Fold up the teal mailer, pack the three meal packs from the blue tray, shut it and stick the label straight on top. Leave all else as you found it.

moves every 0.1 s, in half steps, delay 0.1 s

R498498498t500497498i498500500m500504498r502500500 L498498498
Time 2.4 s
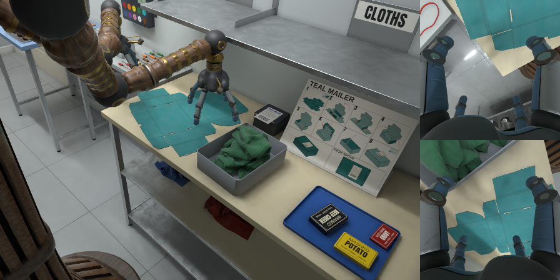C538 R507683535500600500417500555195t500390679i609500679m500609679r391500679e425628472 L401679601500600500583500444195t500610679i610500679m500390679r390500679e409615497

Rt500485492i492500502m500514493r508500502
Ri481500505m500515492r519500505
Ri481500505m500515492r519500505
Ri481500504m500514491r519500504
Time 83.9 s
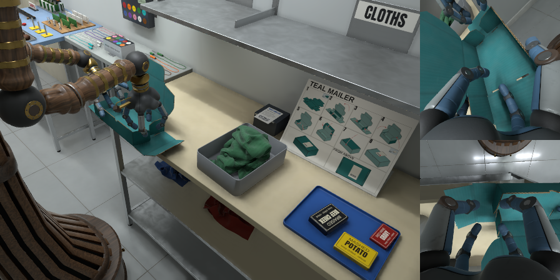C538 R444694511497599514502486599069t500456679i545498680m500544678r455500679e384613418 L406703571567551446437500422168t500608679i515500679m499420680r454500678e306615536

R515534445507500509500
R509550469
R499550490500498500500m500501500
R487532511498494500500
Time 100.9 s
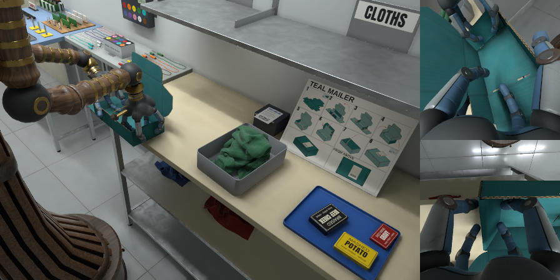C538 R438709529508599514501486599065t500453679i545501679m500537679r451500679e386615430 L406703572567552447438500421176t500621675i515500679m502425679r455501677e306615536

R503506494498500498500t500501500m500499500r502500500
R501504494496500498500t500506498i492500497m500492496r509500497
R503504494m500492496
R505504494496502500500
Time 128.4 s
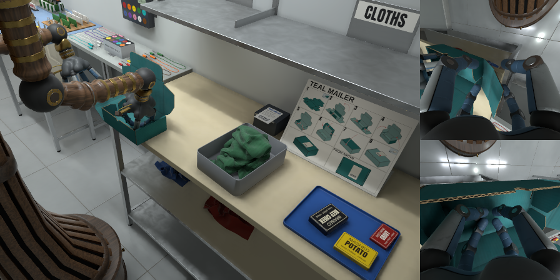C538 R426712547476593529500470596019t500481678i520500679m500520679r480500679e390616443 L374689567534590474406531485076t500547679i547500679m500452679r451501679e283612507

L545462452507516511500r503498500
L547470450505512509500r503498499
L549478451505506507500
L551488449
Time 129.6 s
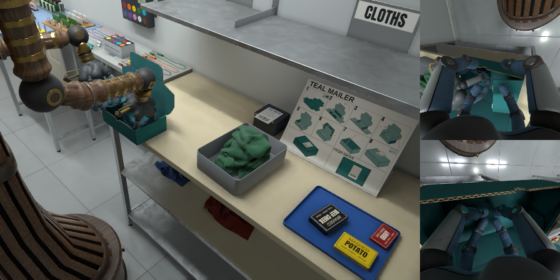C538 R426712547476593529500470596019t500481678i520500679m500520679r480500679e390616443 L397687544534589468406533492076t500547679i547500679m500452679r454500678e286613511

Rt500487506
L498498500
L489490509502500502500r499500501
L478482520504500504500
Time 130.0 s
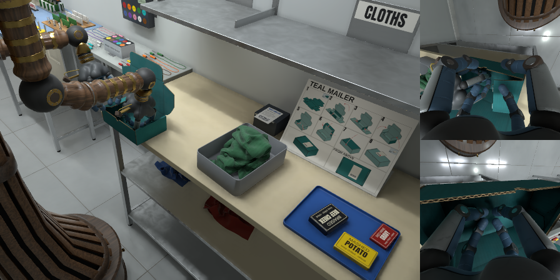C538 R426712547476593529500470595019t500481678i520500679m500520679r480500679e390616443 L397686544534589468406533492076t500547679i547500679m500452679r454499678e286613511

L460472536507500509500r498501501
L445466553511500511500r498501501
L436474562513502513500r498501501e499498492
L433488570515500515500r499501500
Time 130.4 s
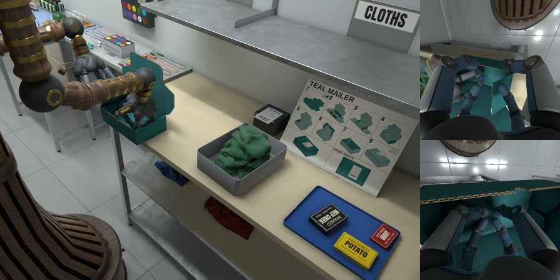C538 R426712547476593529500470595019t500481678i520500679m500520679r480500679e390616443 L385680556527593475404527495076t500547679i547500679m500452679r452500679e284613509

L442494583517500512500
L455498590520500506500r500500499
L466502597520498502500
L472506596520498500500
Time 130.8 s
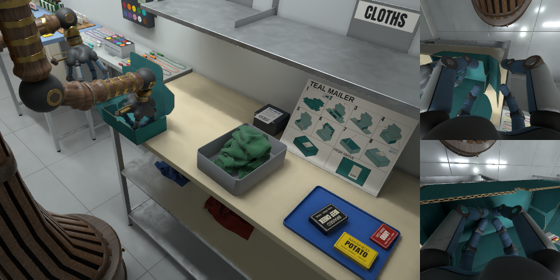C538 R426712547476593529500470595019t500481678i520500679m500520679r480500679e390616443 L375679575523597488403523497076t500547679i547500679m500452679r452500679e285613511

L477514592516500498500
L484526585513500493500
L492540563507500491500
L502550536499500490500
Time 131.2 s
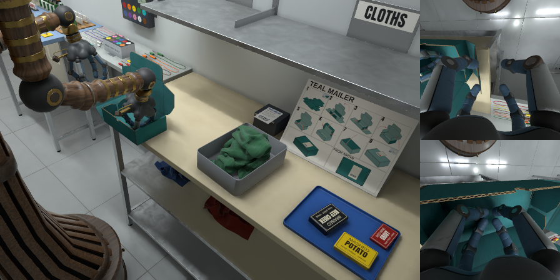C538 R426712547476593529500470596019t500481678i520500679m500520679r480500679e390616443 L372684592526596496403526499076t500547679i547500679m500452679r452500679e288614515

L515548510493502489500
L527540487491502487500
L537522469489502485500
L542504458485504485500
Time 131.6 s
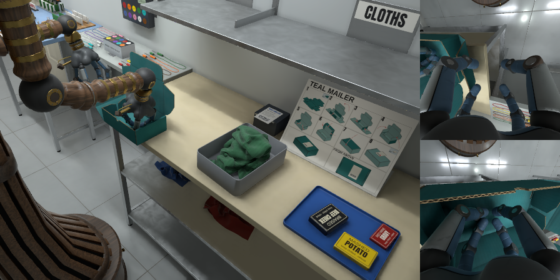C538 R426712547476593529500470596019t500481678i520500679m500520679r480500679e390616443 L376694593535593490406535498076t500547679i547500679m499452679r452500679e291615517

L545492456485504485500
L546488456487504485500m501500500
L546492456491502489500
L547498454493502493500
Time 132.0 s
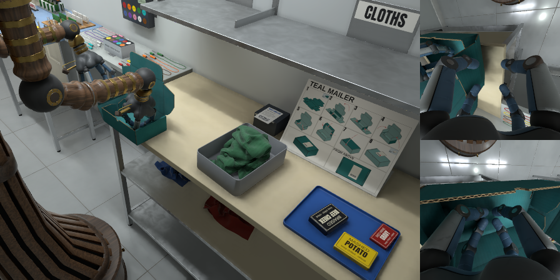C538 R426712547476593529500470596019t500481678i520500679m500520679r480500679e390616443 L388692582544587479411545497075t500547679i547500679m500452679r452500679e291615518

L545506454494502495500
L545512456
L542520458502500500500i502500501
L538524462506498505500
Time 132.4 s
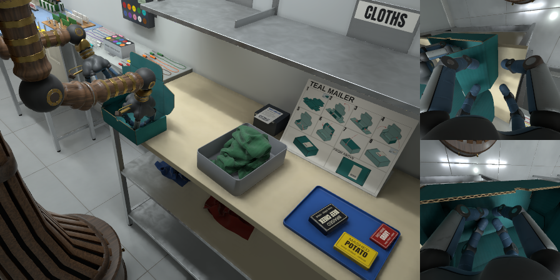C538 R426712547476593529500470596019t500481678i520500679m500520679r480500679e390616443 L397694574546586477411546497075t500547679i545501678m500452679r452500679e292615518

L527530469511496511500i505498502
L518534478518496518500i505498502
L512532485524494522500i505499501
L509528491526492525500i503500501
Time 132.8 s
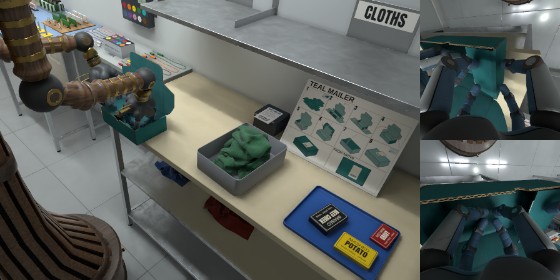C538 R426712547476593529500470595019t500481678i520500679m500520679r480500679e390616443 L402701569537592486407537499075t500547679i548499679m500452679r452500679e293615519

L507526493526494525500i502501501
L507522495524494522500i500502500
L504516496518496518500i499503500
L504510498511498511500
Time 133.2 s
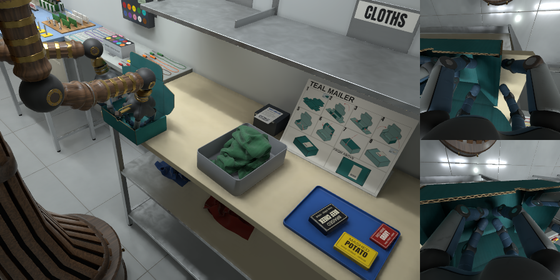C538 R426712547476593529500470595019t500481678i520500679m500520679r480500679e390616443 L403706568520598504402521499076t500547679i551498679m500452679r452500679e297615522

L502506500506498505500t500501499i498503500
hold
Li497502499
hold
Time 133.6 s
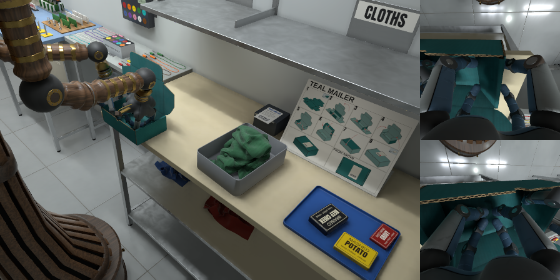C538 R426712547476593529500470595019t500481678i520500679m500520679r480500679e390616443 L404707568517598508401517499077t500548678i550500679m500452679r452500679e298615523

L498500500t500498500i495501499m500503499r502500500
L498502502t500496501i494500500m500506500r504500501
L496504504502500502500t500501501r505500500
L496504504t500502500i494500500m500505500r505500500
Rt500486506 L498504504502500502500i493501499m500505500r506500500
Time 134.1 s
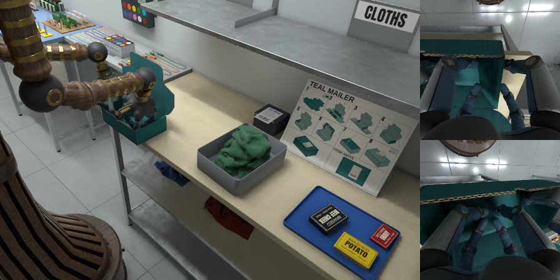C538 R426712547476593529500470595019t500481678i520500679m500520679r480500679e390616443 L403708568516598508401516499071t500547679i547499680m500457679r456500679e298615523

L498504504502500502500i498501499m500505500r505500500
L496504504502500504500m500505500r506500500
L496504504m500505500r506500500
L496504504m500502500r506500500
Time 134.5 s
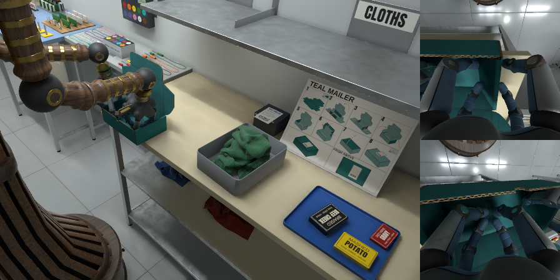C538 R426712547476593529500470595019t500481678i520500679m500520679r480500679e390616443 L403709569514599509401514499067t500549679i546499679m501462679r462500679e299615524

L494506503502500502500m499500500r506500500
L494506501502500504500r506500500
L496506502r506500500
L496506504r506500499
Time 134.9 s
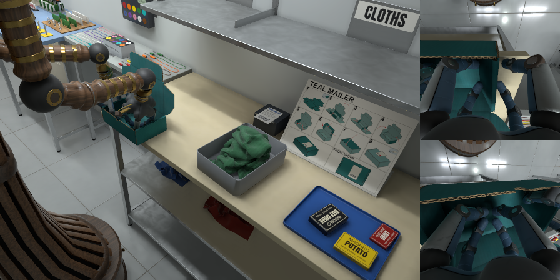C538 R426712547476593529500470595019t500481678i520500679m500520679r480500679e390616443 L402710570512599510401513499067t500549679i546500679m501462679r469500680e300615524

L495504506502498504500t500499500i498500500m499503499r503500499
L496504504t500491498i487500496m499514495r512500494
L498504504t500487496i482500493m499519492r516500491
L496504504500500502500t500488496i483500494m499520492r516500492
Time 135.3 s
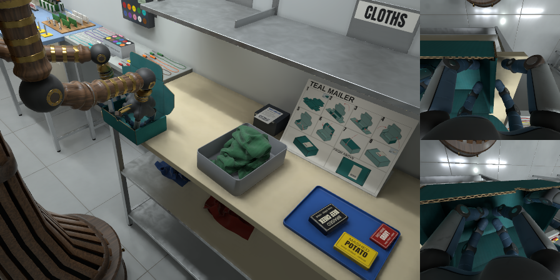C538 R426712547476593529500470595019t500481678i520500679m500520679r480500679e390616443 L401711571511599510401511498054t500541677i537499676m502467678r477501676e301616525

Lt500492497i486501495m498518492r514499493
Li488502496m498517493r514498494
Lt500497499i488502495m497517492r515497492
Li488503495m497518492r516497492
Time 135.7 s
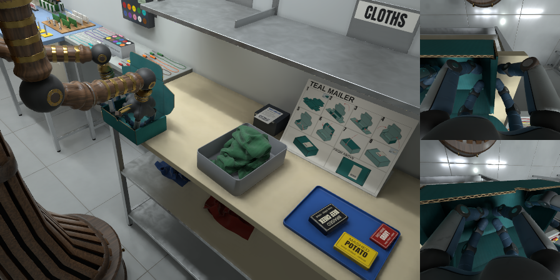C538 R426712547476593529500470595019t500481678i520500679m500520679r480500679e390616443 L401711571510599510401511498043t500533674i533497675m504471677r479503676e301616525

L492504501498500498500t500498499i487503494m496518491r516497491
L492504501494502495500t500497499i486503494m496519490r517496490
L490504501489504491500t500497499i486503494m496519490r518496490
L490504503483504484500t500497499i485503493m496519489r518496489
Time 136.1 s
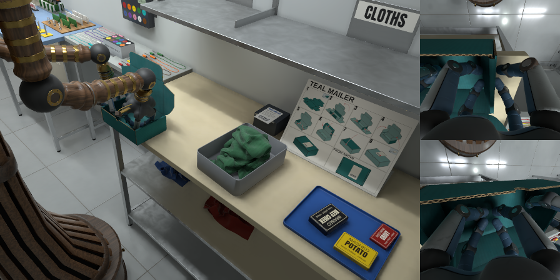C538 R426712547476593529500470595019t500481678i520500679m500520679r480500679e390616443 L401711571514599507401514499037t500530673i530497674m504474676r481504675e300615524

L488504503482504480500t500498499m495519489r519496489
L488502501482504482500t500498499i485504492m495519489r519495488
L492502499493502493500t500498499i485504492m495520489
L496502498507498509500t500498499i484504492m495520488r519494488
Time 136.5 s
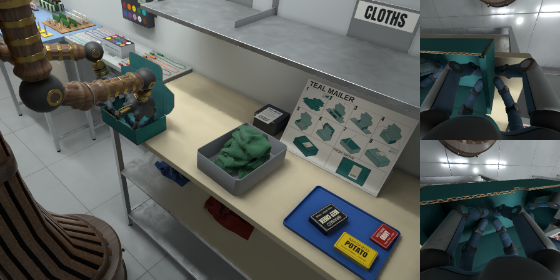C538 R426712547476593529500470595019t500481678i520500679m500520679r480500679e390616443 L401711572526596495403526499031t500527672i527496673m505477674r484506673e297615523

L498502496516496518500t500498499i484504492m495520488r519494488
L501502494518496522500t500498499i484504492m495521488r520493487
L498502496518496522500t500497499i484504491m495521487r521493486
L496504496518498520500r522492485
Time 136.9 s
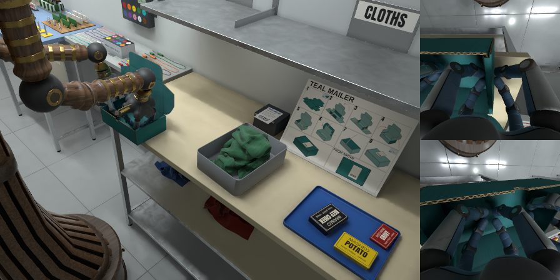C538 R426712547476593529500470595019t500481678i520500679m500520679r480500679e390616443 L401711571512599508401513498025t500525671i522496671m505481672r484508673e301616525

L496502498515498515500t500496498m495519488r523492484
L496500496509498509500m496516490r522492484
L498498496i491502494m496515490
L498496496502500502500t500498499i491501495r520493485
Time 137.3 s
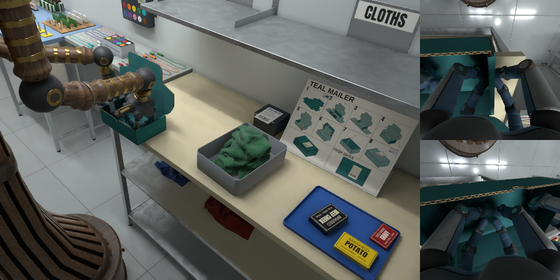C538 R426712547476593529500471596020t500481678i520500679m500520679r480500679e390616443 L401712572505599515400506498015t500522669i515499667m503488669r489507671e303616526

Lt500498499i491501494m497515490r521493484
Li490501493m497516489r522493483
Lt500513510i507500500m500495500r500498498
Lm499492500r492497501
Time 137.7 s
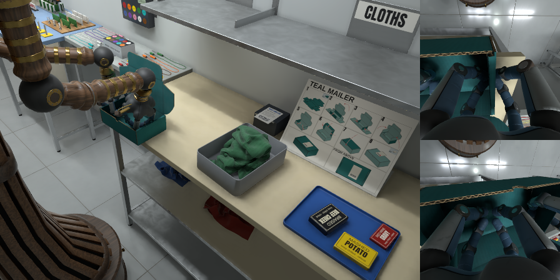C538 R426712547476593529500471596020t500481678i520500679m500520679r480500679e390616443 L401712572505599515400505498014t500522669i515499667m503488669r489508671e303616526

Rt500488506 Li508501500m496492500r492492500
Li510501502m495492500r492489500
Li511501503m499490502r492489499
Rt500488505 Li513500504m501488504r492492499
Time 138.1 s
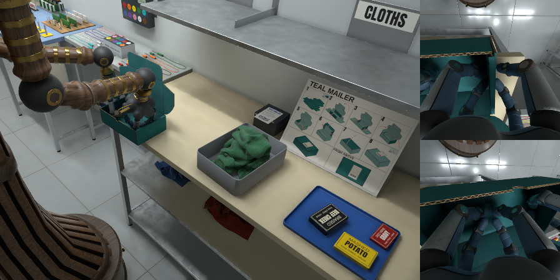C538 R426712546476593529500471596019t500481679i520500679m500520679r480500679e390616443 L400712571504599515400505498036t500534679i526500668m499479668r479501671e303616526

Li510500503m502487504r492498499
Lm501489504r490505501
Lm501493502r487512503
Li500500503m500498503r492507505
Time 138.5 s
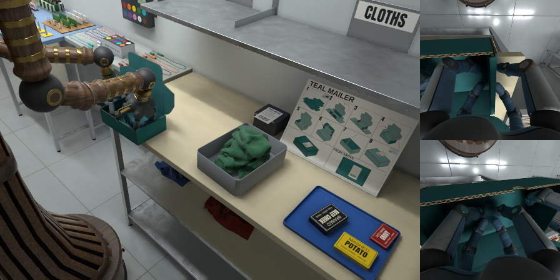C538 R426712546476593529500471596019t500481678i520500679m500520679r480500679e390616443 L401712571505599515400505498051t500534679i537500671m501464673r466503672e303616526

Li495500502m499502503r501500503
Li493500502m499504502r505495502
L500500500i495500502m499503502r504496502
Li498500503m500500503r501497503
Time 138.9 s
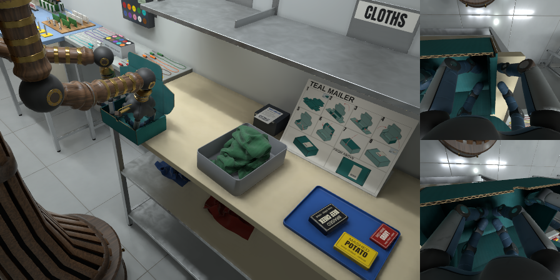C538 R426712546476593529500471596019t500481678i520500679m500520679r480500679e390616443 L401712571504599515400505498049t500534679i533500674m500465676r466502675e303616526

Li501500503r499499503
L498490498i503500503m500500501
L498474498496498500500
L496454496494498499500
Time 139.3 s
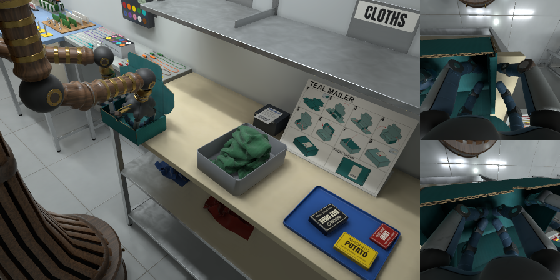C538 R426712546476593529500471596019t500481678i520500679m500520679r480500679e390616443 L401709571505599514400505497050t500534679i534500678m500465679r465500679e303616526

L496434496492498499500
L497430494490496499500
L503436492490496499500
L511454489492498501500
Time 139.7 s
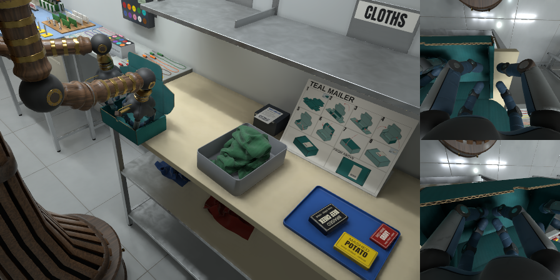C538 R426712546476593529500471596019t500481678i520500679m500520679r480500679e390616443 L400695570506600508400506494050t500534679i535500678m500465679r465500679e301616525

L524478482494500503500
L526498482496500504500
L515510489
L505516494498500502500
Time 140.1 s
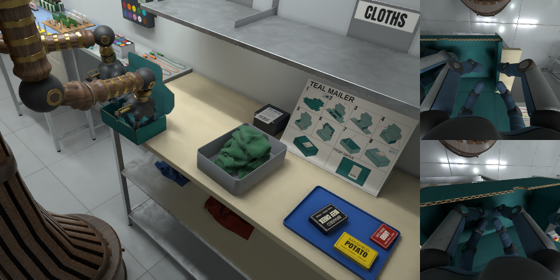C538 R426712546476593529500471596019t500481678i520500679m500520679r480500679e390616443 L405693567504600505400504494050t500534679i535500678m500465679r465500679e305615528

L498516496
L498516500
L498518500t500502500
L500522500t500504502
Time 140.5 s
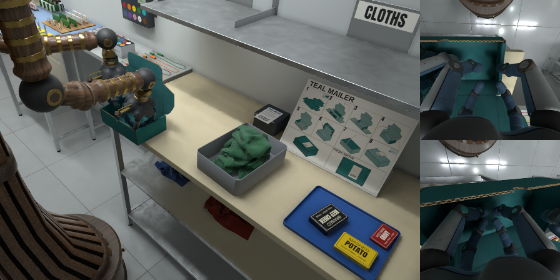C538 R426712546476593529500470596019t500481678i520500679m500520679r480500679e390615443 L405695566502600504400503494048t500532678i535500678m500465679r465500679e306615528

L500524502t500506503
L500528502t500508505r500499500
L500534502t500510506r499499501
L500536502t500510507
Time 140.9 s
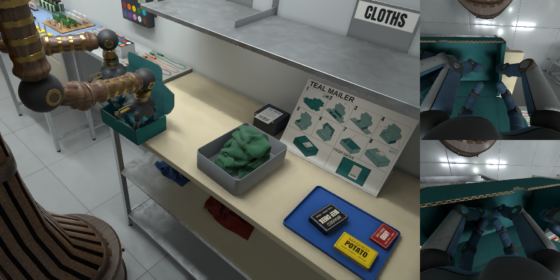C538 R426712546476593529500470595019t500481678i520500679m500520679r480500679e390615443 L405696566500600505400501493047t500532677i535500678m500465679r466500678e307615529

Lr499499502
Rt500487506 Lt500511507r498499502
Lt500513507
hold
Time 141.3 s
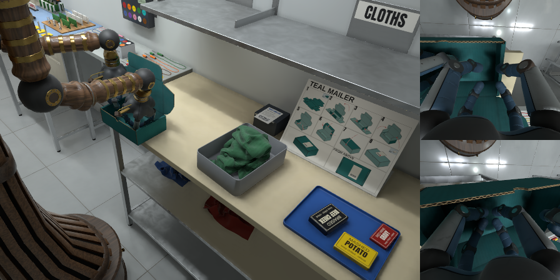C538 R426712546476593529500470595019t500482678i520500679m500520679r480500679e390615443 L405696566499600505400499493047t500532678i535500678m500465679r466500679e308615530

L500536502
L500532502t500503500r500500499
L500526502t500504499r500500498
L500522502
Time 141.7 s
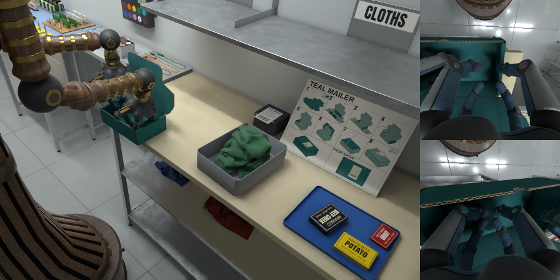C538 R426712546476593529500470595019t500482678i520500679m500520679r480500679e390616443 L405696566499600505400500493048t500533677i535500678m500465679r465500678e308615530

L500514502t500504500
L500508500t500504503
R509512495 L510506497t500504505r501499501
R525512488 L525508492
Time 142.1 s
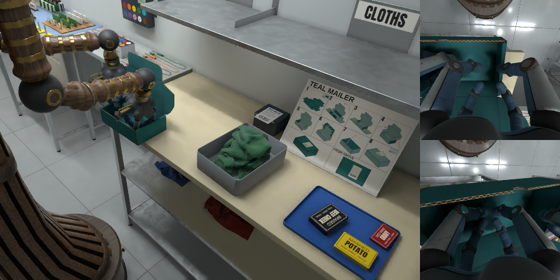C538 R426712546476593529500470595019t500482678i520500679m500520679r480500679e390616443 L406696566501600504400501494051t500536678i535500678m500465679r465500678e307615529

R542512482 L542510486t500499502r500500501
R557512475t500486506 L556514479501504494500t500494500
R563510472 L564508478t500495499
R563510470 L565498476t500499499
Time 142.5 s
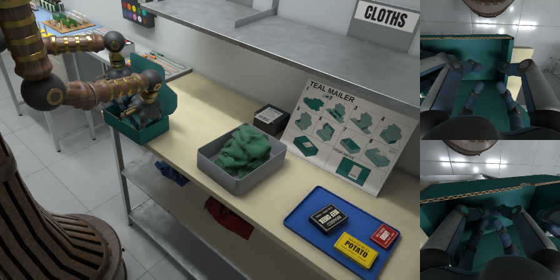C538 R437712543476592529500470595018t500482678i520500679m500520679r481500679e391616446 L417697563503600505400503495048t500533680i535500678m500465679r465500679e315615534

R563510470 L561498476498502498500t500502499
R561510470t500485506r499500500 L559498476
R561510472 L558498478
R561510470 L560498480500502498500
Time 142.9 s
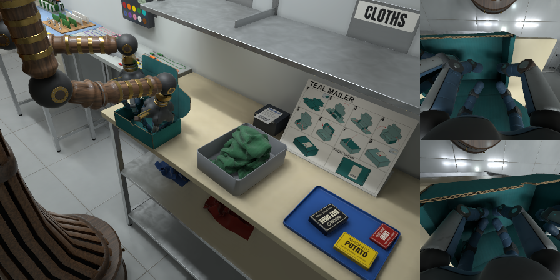C538 R451712538476592529500470595018t500482678i520500679m500520679r480500679e394615450 L430697558503600504400503496050t500535679i535500678m500465679r465500679e326612539

R563510472 L562500478
R563510472 L562500478
R557508473t500485506 L554498481500502500500
R547508476 L544498484
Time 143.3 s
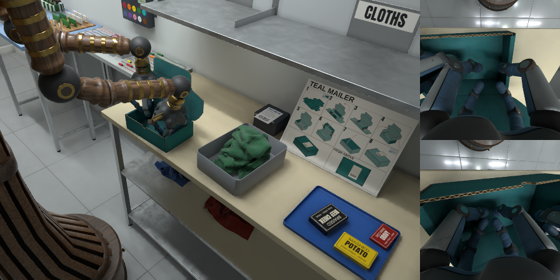C538 R462712534476592529500470595019t500482678i520500679m500520679r480500679e399614456 L442697554503600505400503497050t500535679i535500678m500465679r465500679e339608543

R528508483 L527498489
R511508489 L511498495
hold
hold
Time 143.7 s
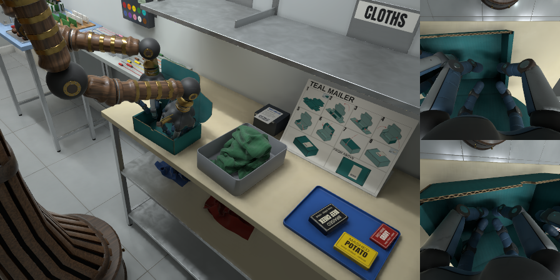C538 R468712531476592529500470595019t500481678i520500679m500520679r480500679e401614458 L448697552503600505400503498050t500535679i535500678m500465679r465500679e343606543

Rt500486506
hold
R498506496t500483506i503500500m500503500r497500500 L498498500
R494490497t500476506i509500500m500508500r492500500 L490486499500498500500
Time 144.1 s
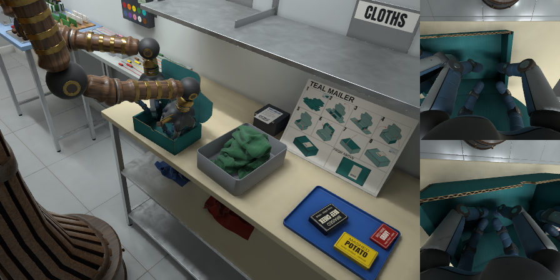C538 R468712531476593529500470595020t500480678i520500679m500520679r479500679e401614458 L448697552503600505400503498050t500535679i535500678m500465679r465500679e343606543

R490468499500498500500t500469504i514500499m500514500r487500500 L482470500500494500500
R486440501500496500500t500473502i512500500m500512500r488500500 L470462503500492498500
R479416506500494500500t500494498i508500500 L457460510500494498500
R467410513498488498500t500511497 L433470524500496496500
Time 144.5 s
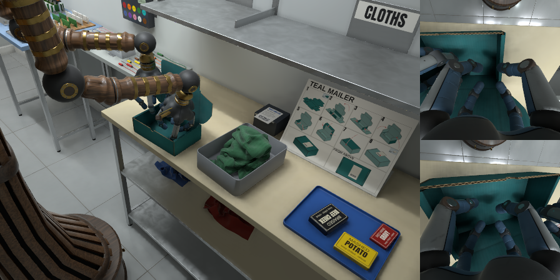C538 R465698532476593528497470595062t500452682i534500679m500534679r466500679e398615454 L441688553505600505400505493050t500535679i535500678m500465679r465500679e335609541

R454418520496482496500t500515497 L416482540503500494500
R433440526495476491500 L405488549503502494500
R416462532493470487500 L402488553503502494500
R409476531491468485500 L400488553503502494500
